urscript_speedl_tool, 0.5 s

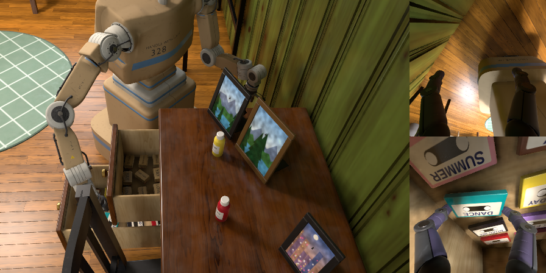R -257 1372 706, 30 95 -9, 27 0 96, 95, tips 0 -57 146, 0 54 146. L 296 1299 1322, -10 99 8, -64 0 -77, 126, tips 0 75 146, 0 -74 147. Camera 1709, 6 76 65, 100 -8 0

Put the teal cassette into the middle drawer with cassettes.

speedl(in_tool([0.002, 0.000, 0.007, -0.01, 0.00, 0.00]), a=5) # right
rq_move(46) # right
set_thumb([0.000, -0.043, -0.001]) # right
set_index([0.000, 0.065, 0.002]) # right
speedl(in_tool([0.000, 0.000, 0.000, 0.00, 0.00, 0.00]), a=5) # left
rq_move(0) # left
set_thumb([0.000, 0.000, 0.000]) # left
set_index([0.000, 0.000, 0.000]) # left
